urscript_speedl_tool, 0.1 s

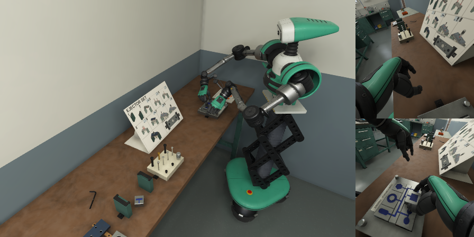R 237 881 1457, 40 87 -28, -53 -3 -85, 22, tips 15 21 124, 15 73 125, 6 45 63, -10 42 56, -22 42 51. L 214 839 1272, -35 92 19, 52 2 85, 25, tips 15 -19 124, 15 -75 125, 7 -43 74, -10 -40 66, -21 -39 60. Base. Camera 1789, 0 57 82, 100 0 0

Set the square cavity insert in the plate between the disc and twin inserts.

speedl(in_tool([-0.013, 0.001, 0.015, -0.02, 0.18, 0.00]), a=5) # right
rq_move(236) # right
set_thumb([0.000, 0.000, 0.000]) # right
set_index([0.000, 0.000, 0.000]) # right
set_middle([0.000, 0.000, 0.000]) # right
set_ring([0.000, 0.000, 0.000]) # right
set_little([0.000, 0.000, 0.000]) # right
speedl(in_tool([0.000, 0.000, 0.000, 0.00, 0.00, 0.00]), a=5) # left
rq_move(189) # left
set_thumb([0.000, 0.000, 0.000]) # left
set_index([0.000, 0.000, 0.000]) # left
set_middle([0.000, 0.000, 0.000]) # left
set_ring([0.000, 0.000, 0.000]) # left
set_little([0.000, 0.000, 0.000]) # left
set_base([0.000, 0.000, 0.00])
